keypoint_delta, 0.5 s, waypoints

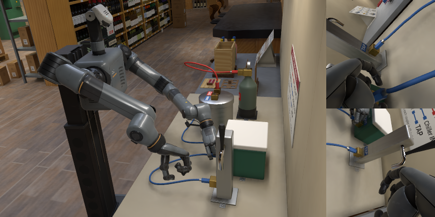R -2 638 805, 13 91 -39, 88 7 46, 18, tips 17 23 107, 26 70 109, 6 44 75, -13 40 66. L 161 812 1165, 25 96 -14, 2 14 99, 20, tips 17 -21 107, 26 -70 109, 6 -45 70, -13 -42 61. Base. Camera 872, -4 42 90, 100 9 0

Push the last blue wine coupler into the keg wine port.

R500500500504500502496499498t499500501i500501501m500500499r500500500 L470470548503499496504501504t500499500i500500500m500501504r500501504 B500500500
